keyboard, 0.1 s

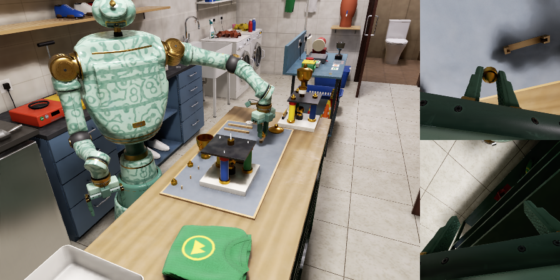R -428 774 929, 0 100 0, 86 0 51, 110. L 228 640 1269, 1 100 1, 80 -1 60, 24. Base. Camera 1581, -1 46 89, 100 3 0

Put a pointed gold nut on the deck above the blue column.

L> a2 r25 s3 x12
